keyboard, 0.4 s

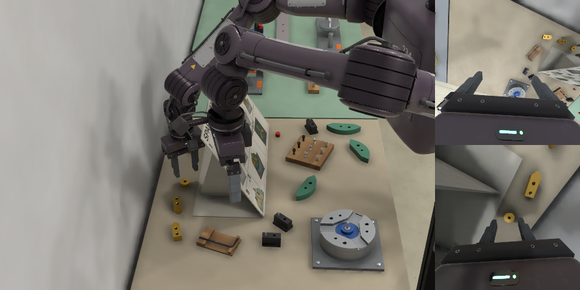R -148 1102 1333, 0 100 0, -89 -1 -46, 46. L -19 794 933, 0 100 0, -17 0 99, 110. Base. Camera 1161, -3 61 79, 100 5 0

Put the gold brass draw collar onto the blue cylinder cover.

R> a4 f20 w1
